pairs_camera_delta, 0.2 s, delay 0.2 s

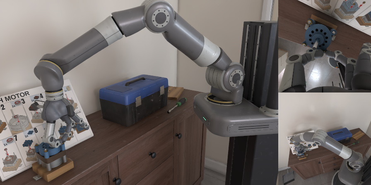R -286 185 887, 4 95 31, 35 -31 88, 5, tips 0 -15 159, 30 119 162, 0 13 160, -30 121 160. Base. Camera 555, -3 -95 -31

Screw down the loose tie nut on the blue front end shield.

position x=+0 y=+0 z=+1 rotation rx=-1.6 ry=-46.7 rz=-15.3 grip=-5 thumb thumb_x=+0 thumb_y=+0 thumb_z=-1 index index_x=+0 index_y=+6 index_z=-5 middle middle_x=+0 middle_y=-3 middle_z=+0 ring ring_x=+0 ring_y=+3 ring_z=-3
